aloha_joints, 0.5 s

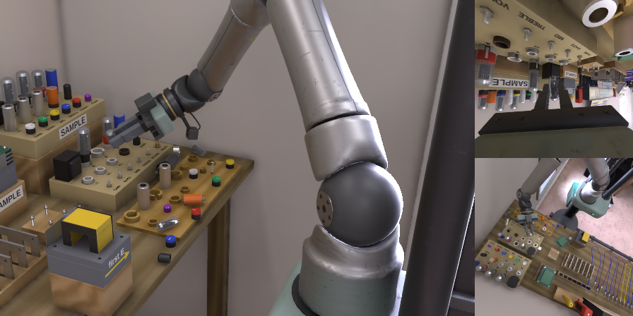R joints 50 44 9 98 72 58 39, 591 -250 123, 69 55 -48, -66 74 -11, 17. Torso joints 484. Camera -54 745 660, 31 -84 -44, -93 -36 3
[0.872, 0.762, 0.163, 1.703, 1.259, 1.019, 0.676, 0.16, 0.484]

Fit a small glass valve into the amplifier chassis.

[0.917, 0.964, 0.248, 1.607, 1.386, 1.131, 0.631, 0.00, 0.484]
